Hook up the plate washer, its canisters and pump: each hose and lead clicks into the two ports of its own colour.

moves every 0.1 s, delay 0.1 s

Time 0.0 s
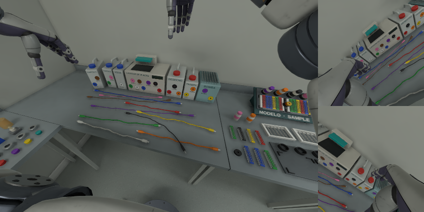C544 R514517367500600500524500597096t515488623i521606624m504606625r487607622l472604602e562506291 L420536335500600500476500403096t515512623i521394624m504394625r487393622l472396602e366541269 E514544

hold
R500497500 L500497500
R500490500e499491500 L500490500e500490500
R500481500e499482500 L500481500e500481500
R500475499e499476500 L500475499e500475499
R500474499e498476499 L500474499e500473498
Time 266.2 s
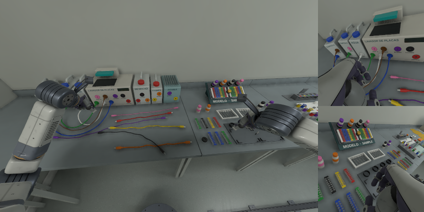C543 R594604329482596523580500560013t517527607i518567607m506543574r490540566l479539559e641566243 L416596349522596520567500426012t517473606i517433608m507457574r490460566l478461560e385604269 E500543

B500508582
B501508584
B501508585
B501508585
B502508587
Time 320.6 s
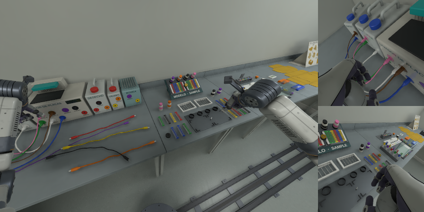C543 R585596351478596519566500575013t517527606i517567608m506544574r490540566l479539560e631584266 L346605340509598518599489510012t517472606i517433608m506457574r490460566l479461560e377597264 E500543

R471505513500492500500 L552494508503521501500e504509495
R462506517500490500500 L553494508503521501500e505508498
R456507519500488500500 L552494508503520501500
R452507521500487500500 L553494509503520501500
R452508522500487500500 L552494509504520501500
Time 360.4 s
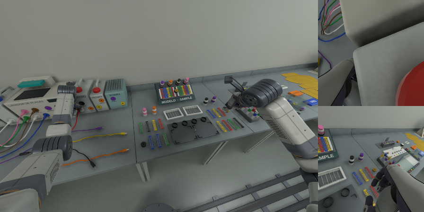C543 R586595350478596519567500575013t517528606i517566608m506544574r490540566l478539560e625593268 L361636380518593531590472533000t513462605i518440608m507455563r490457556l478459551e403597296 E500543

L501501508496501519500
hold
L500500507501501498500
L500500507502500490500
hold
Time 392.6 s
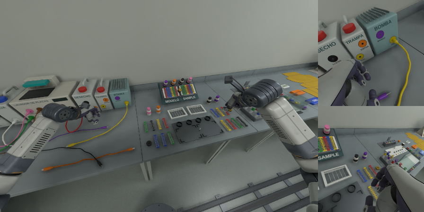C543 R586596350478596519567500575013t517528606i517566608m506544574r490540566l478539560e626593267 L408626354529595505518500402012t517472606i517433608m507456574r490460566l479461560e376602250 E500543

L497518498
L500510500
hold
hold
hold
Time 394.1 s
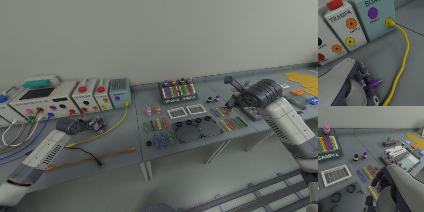C543 R586596350478596519567500575013t517528606i517566608m506544574r490540566l478539560e626593267 L411645353529596506519500402005t518468606i518439607m506456574r490460566l478461560e381609246 E500543

hold
Lt500499500
hold
Lt500495500i500505500
hold
Li501505500
Lt500502499i500501499
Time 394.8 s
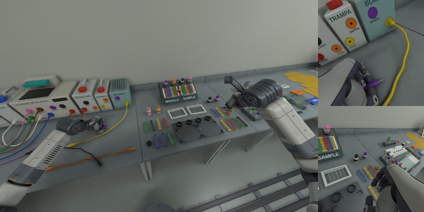C543 R586596350479596519567500575013t517528606i517566608m506544574r490540566l478539560e626593267 L411645353529596506519500402002t517465607i518441608m506456574r490460566l478461560e381609246 E500543

Lt501490493i502512492m500500498r500500498l501500498
Lt503478485i505521484m500500497r500500497l501500497
Lt505471478i507526478m500500497
Lm500500497r500500497l501500497
Lt505472479i507527478m500500497r500500497
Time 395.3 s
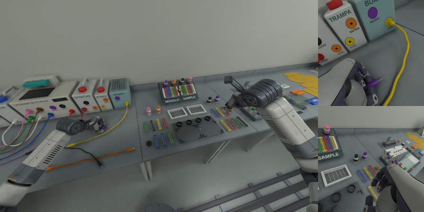C543 R586596350479596519567500575013t517528606i517566608m506544574r490540566l478539560e626593267 L411645353529596506519500402000t518463605i519442607m506456571r490460564l479461557e381609246 E500543

L500501500t504473480m500500497r500500497l501500497
L500502500t503473479m500500497r500500497
L500502500
L500502500i507528477m500500497r500499497l500499498
hold
L500499500499499500500m500500497
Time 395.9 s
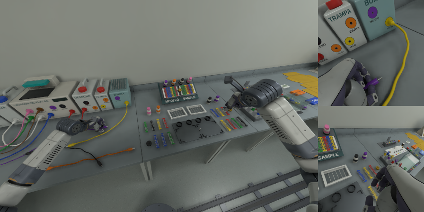C543 R586596350478596519567500575013t517528606i517566608m506544574r490540566l478539560e626593267 L411646353529596506519500402000t519462605i518442607m507456567r491460559l480461554e381609246 E500543

L500494500499498500500m500499498r499499498l500499499
L500488501498496500500
L500483501496493499500
L501482502493490498500i507528476m500499499r500498499l500499499
L502481502492487498500
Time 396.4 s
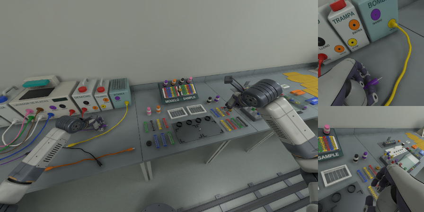C543 R586596350479596519567500575013t517528606i517566608m506544574r490540566l478539560e626593267 L411642353529596504525497403000t519462605i518442607m507455564r490459557l479459552e381609248 E500543

L502482503490485497500
L502483503490484496500
L503483504490483495500
L504485505490484495500
L506486506490484495500
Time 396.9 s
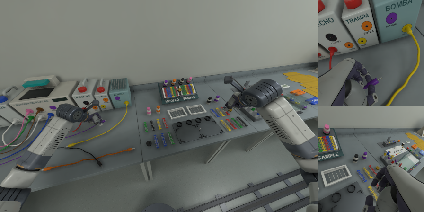C543 R586596350479596519567500575013t517528606i517566608m506544574r490540566l478539560e626593267 L412633354535594498548480414000t519462605i518442607m507455563r490457556l478458551e383608257 E500543

L507487507491484494500
L508488508491483493500
L508490509491483493500
L509492510492484493500
L511493511493484492500
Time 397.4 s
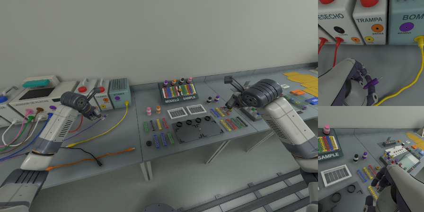C543 R586596350479596519567500574013t517528606i517566608m506544574r490540566l478539560e626593267 L416626357546589494566461436000t519462605i518442607m507455563r490457556l478458551e390608270 E500543

L511494511493484492500
L511494510494483491500e511497517
L511495510494483491500e505493514
L511496510495483490500e502492512
L511497510495484490500e502493510
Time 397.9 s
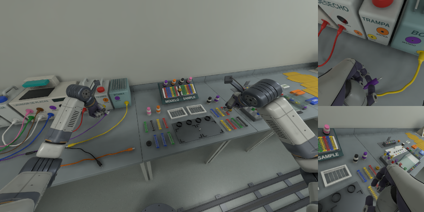C543 R586596350479596519567500575013t517528606i517566608m506544574r490540566l478539560e626593267 L422623363560580500574445462000t519462605i518442607m507455563r490457556l478458551e396607280 E500543

L512497510496484490500e501494508
L512497510497484490500e500494506
L511497511498483489500e503497505
L511497511498483489500e508502505
L511498510498483489500
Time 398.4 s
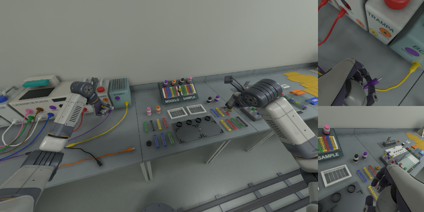C543 R586596350479596519567500575013t517528606i517566608m506544574r490540566l478539560e626593267 L428621368571569514570430487000t519462605i518442607m507455563r490457556l478458551e397604284 E500543

L511499511499484489500
L509501511500484489500
L507502511501484490500
L504503509501486491500
L503503508501489493500t502474480i507529475
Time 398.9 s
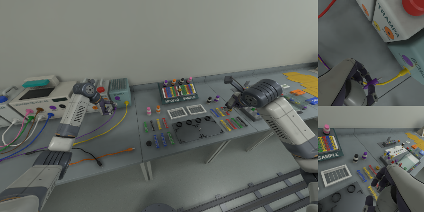C543 R586596350479596519567500575013t517528606i517566608m506544574r490540566l478539560e626593267 L433620375576555535556418507000t519462605i518442607m507455563r490457556l478458551e403608285 E500543

L501503506500492495500
L500503503500496497500
hold
hold
hold
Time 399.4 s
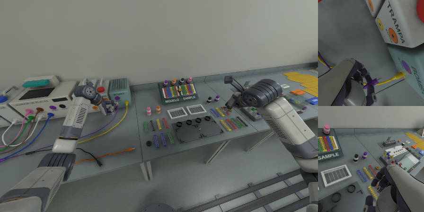C543 R586596350478596519567500575013t517528606i517566608m506544574r490540566l478539560e626593267 L434621378576549544548413512000t517462605i519441608m507455563r490457556l478458551e405611284 E500543

hold
L499500505
L498499511500501500500
L496499520499502500500
L494499526499503500500
L493499528499503500500
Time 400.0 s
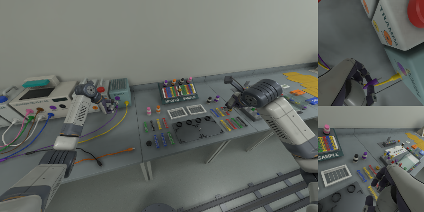C543 R586596350479596519567500575013t517528606i517566608m506544574r490540566l478539560e626593267 L433621382576549543549413512000t517462605i519441608m507455563r490457556l478458551e406608288 E500543

L494499525499502500500
L496499520
L497499514499499500500
L498500508
L498499505499499500500
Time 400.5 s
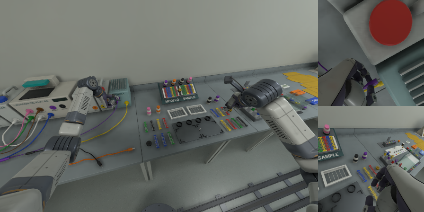C543 R586596350479596519567500575013t517528606i517566608m506544574r490540566l478539560e626593267 L430621393578549539549413512000t517462605i519441608m507455563r490457556l478458551e409600297 E500543

L499500503
hold
Lt505475481i507529474
hold
hold
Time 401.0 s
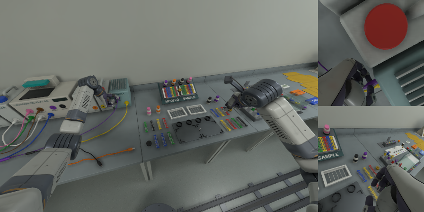C543 R586596350478596519567500575013t517528606i517566608m506544574r490540566l478539560e626593267 L430621394577549540548414513000t516462605i518441608m507455563r490457556l478458551e410598298 E500543

hold
hold
L500499502499500504500
L499499506496499510500
L499498509494499516500
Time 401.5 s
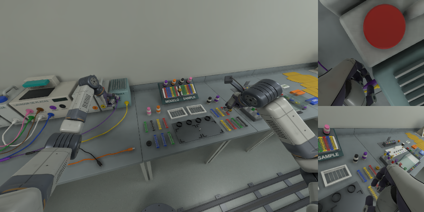C543 R586596350479596519567500575013t517528606i517566608m506544574r490540566l478539560e626593267 L430621394576552539551415514000t516462605i518441608m507455563r490457556l478458551e410598299 E500543

L499498510493498518500
L500498509492497519500
L501498506492496519500
L501498504495497511500
L500498505500499497500
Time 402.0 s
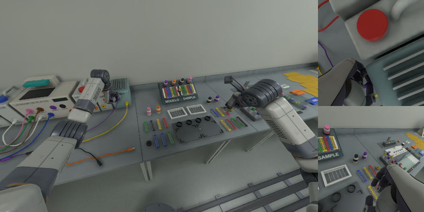C543 R586596350479596519567500575013t517528606i517566608m506544574r490540566l478539560e626593268 L429621396555577534573437527000t515461605i518440608m507455563r490457556l478458551e415589306 E500543

L498499505503500486500t507476482i508530473
L498499505505500482500
L498499506505500481500
L498499506506500481500
hold
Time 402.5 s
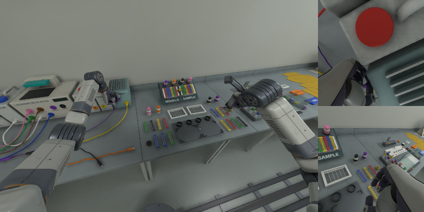C543 R586596350478596519567500575013t517528606i517566608m506544574r490540566l478539560e626593268 L429621397571560537555420524000t514460605i518439608m507455563r490457556l478458551e414591305 E500543

L498498506500500502500
L499498507497500514500
L500498507496500519500t508475479i508530476
L499498507
L498499507501500497500
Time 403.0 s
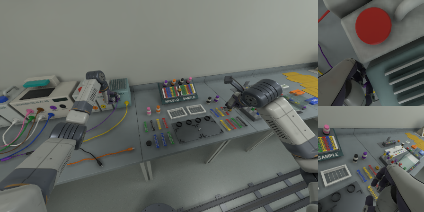C543 R586596350478596519567500575013t517528606i517566608m506544574r490540566l478539560e625593268 L429621397564568536564427526000t514459604i518439608m507455563r490457556l478458551e414591306 E500543

L497499506504500486500
L496499506505500482500
L497499506504500485500
L497499506503500492500
hold
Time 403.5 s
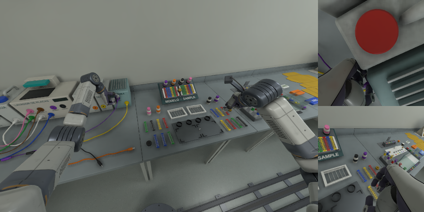C543 R586596350478596519567500575013t517528606i517566608m506544574r490540566l478539560e626593268 L429621397576552539547415522000t514459604i518439608m507455563r490457556l478458551e413593304 E500543

hold
hold
L500501499500500500500
L500499497
L500499497500501499500
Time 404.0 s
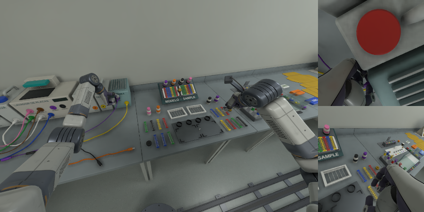C543 R586596350478596519567500575013t517528606i517566608m506544574r490540566l478539560e626593268 L429620397576551540547414522000t515460605i518439607m507455563r490457556l478458551e413594303 E500543

L500499498
hold
L500500499500500500500
hold
Lt503486490i504518490
Lt500499500i500501500
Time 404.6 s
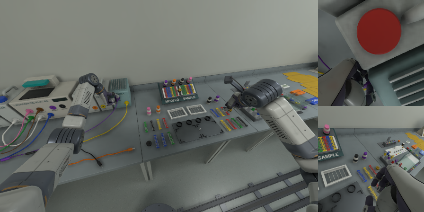C543 R586596350479596519567500575013t517528606i517566608m506544574r490540566l478539560e626593267 L429620396577551539546414521000t516460605i518439607m507455563r490457556l478458551e413594302 E500543

L500499499t500502500i500498500
Lt500504500i499495500
Lt500511500i499492499m500501503r500501502l500501501
Lt501512501i499492499m500501506r500503503l501503503
Lt501508501i499496500r500502506l500502505
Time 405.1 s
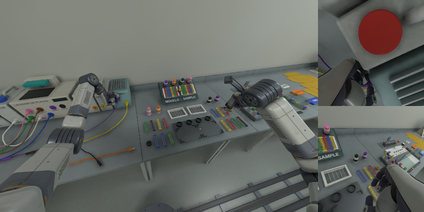C543 R586596350479596519567500575013t517528606i517566608m506544574r490540566l478539560e626593267 L429620396577551539546414521005t516465605i517435608m507455563r490458556l478458551e412595302 E500543

Li500502500m500500506r500501504
Lm500500505r500500503l500500502
Lt501500500m500501505r500500502l501500502
Lr500500502
Lr500500502
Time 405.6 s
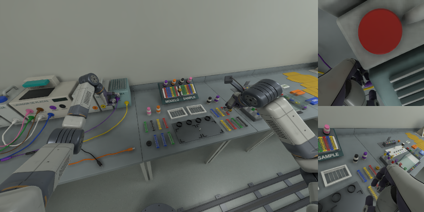C543 R586596350479596519567500575013t517528606i517566608m506544574r490540566l478539560e626593267 L429620396577551539546414521013t517473606i517433607m507456572r490460562l478461556e412595302 E500543

L498499498r500500502l500500502
L496495494r500500502
L493490487r500500502l500500502
L491484480501501501500
L489481476503502503500
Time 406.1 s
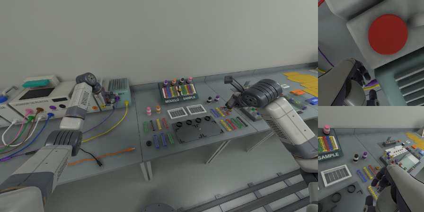C543 R586596350478596519567500575013t517528606i517566608m506544574r490540566l478539560e626593267 L428617392577551539546414521013t517473606i517433607m507457574r490460566l479461559e411596300 E500543

L488478475505504506500
L488480478506506508500
L487483483508508511500
L486486486509510513500
L486486488510511514500
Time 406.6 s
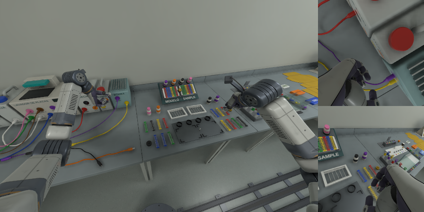C543 R586596350478596519567500575013t517528606i517566608m506544574r490540566l478539560e626593267 L421608382573557538559420507013t517473606i517433607m507457574r490460566l479461559e402600293 E500543

L488487488509511514500
L490488487508511514500
L491489486508512515500
L493489486507512515500
L495490486507512515500
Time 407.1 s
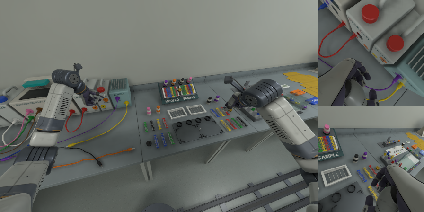C543 R586596350478596519567500575013t517528606i517566608m506544574r490540566l478539560e626593267 L415602375564569534577438483013t517473606i517433607m507457574r490460566l479461559e394599286 E500543

L496490485506513515500
R498501499500499500500 L497492484505513514500
R495502496500498500500 L499492483505513514500
R489504492500495500500 L500493483505513515500
R483506488500493500500 L501494482504513515500
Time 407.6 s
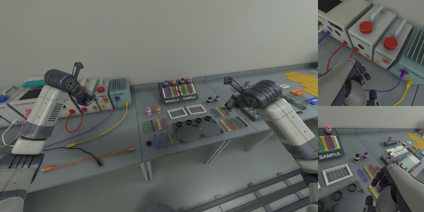C543 R585596349478596519565500576013t517528606i517566608m506544574r490540566l478539560e626593267 L413598367551581529583462459013t517473606i517433607m507457574r490460566l479461559e386597279 E500543

R476509484500490500500 L502494482503513515500e484491485
R471511480500488500500 L504496481503514514500
R470511479500487501500 L504497481502514514500
R472511481500488501500 L505497480502514515500
R479508485500490500500 L505498481502513514500
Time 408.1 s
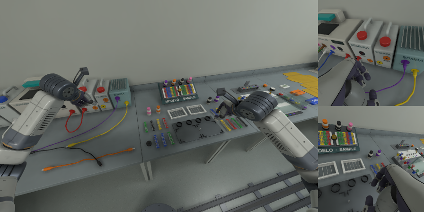C543 R572601340475596514550500587013t517528606i517566608m506544574r490540566l478539560e626596263 L414596357535591523578486439013t517473606i517433607m507457574r490460566l479461559e379593271 E500543

R485506490500493500500 L505499483501512512500
R491503494500496500500 L504499487500509509500
L503500491500506506500
L502500494500504504500
hold
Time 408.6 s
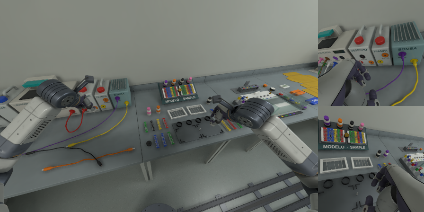C543 R566603336474596512542500591013t517528606i517566608m506544574r490540566l478539560e626598261 L416596350522595520568500427013t517473606i517433607m507457574r490460566l479461559e375590266 E500543

hold
hold
hold
B499505506
B497513517
B494524530
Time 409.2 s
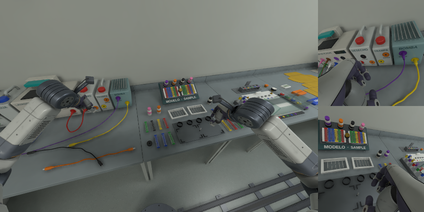C543 R566604336473596512542500591013t517528606i517566608m506544574r490540566l478539560e625598261 L415596349521596520567500426013t517473606i517433607m507457574r490460566l479461559e374590266 E500543

R495499499500500500500 B492534541
B491543552
R497499499 B492551561
B493558568
B494564574
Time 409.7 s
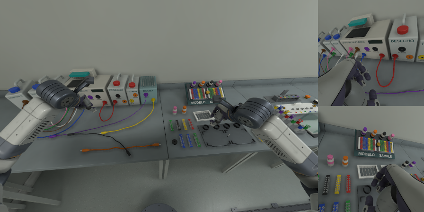C543 R566603336473596512542500591013t517528606i517566608m506544574r490540566l478539560e629598258 L416596349521596520567500426013t517473606i517433607m507457574r490460566l479461559e378590269 E500543

B498567578
B503569579
B506568578
B509565576
B512560572
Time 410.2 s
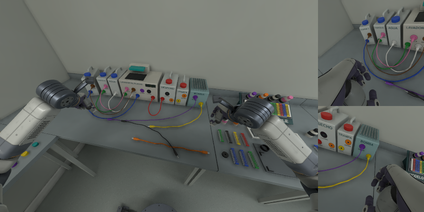C543 R566603336473596512542500591013t517528606i517566608m506544574r490540566l478539560e630598257 L416596349522596520567500426013t517473606i517433607m507457574r490460566l479461559e379590268 E500543

B515554567
B515546558
B514538549
B512529537
B509519526
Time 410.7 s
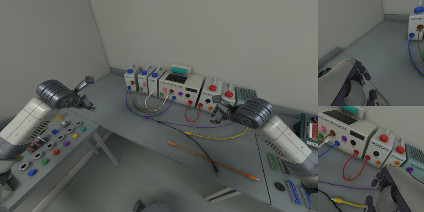C543 R567603336474596512542500591013t517528606i517566608m506544574r490540566l478539560e629598258 L416596349522596520567500426013t517473606i517433607m507457574r490460566l479461559e377590266 E500543

B505509513
hold
hold
hold
hold
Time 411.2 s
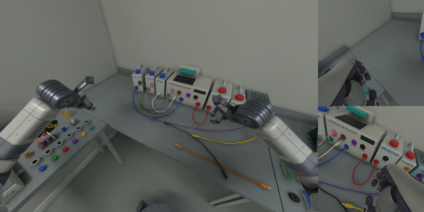C543 R566603336473596512542500591013t517528606i517566608m506544574r490540566l478539560e625598261 L416596350521596520567500426013t517473606i517433607m507457574r490460566l479461559e374590266 E500543

hold
hold
hold
R501501500
R500505500
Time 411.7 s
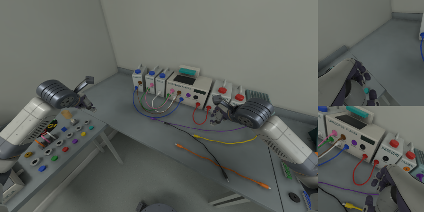C543 R566603336473596512542500591013t517528606i517566608m506544574r490540566l478539560e625598261 L416596349521596520567500426013t517473606i517433607m507457574r490460566l479461559e374590266 E500543

R500512500
R501523499
R502532499
R501541498
R501547499
